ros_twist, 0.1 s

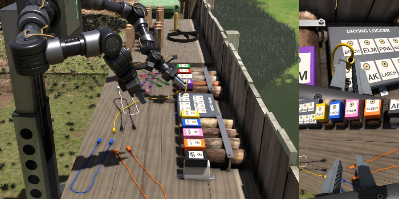R 477 -402 1144, 34 41 -85, 33 -89 -31, 27. L 647 172 960, 77 -26 -58, -31 -95 1, 12. Base. Camera 589 -1634 1701, -6 91 -42, 100 7 0

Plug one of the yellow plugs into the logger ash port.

right_twist: {linear: {x: 0.000, y: 0.000, z: 0.000}, angular: {x: 0.00, y: 0.00, z: 0.00}}
right_gripper: {position: 0.027}
left_twist: {linear: {x: 0.011, y: 0.000, z: -0.024}, angular: {x: 0.00, y: 0.00, z: 0.00}}
left_gripper: {position: 0.000}
cmd_vel: {linear: {x: 0.000, y: 0.000}, angular: {z: 0.00}}
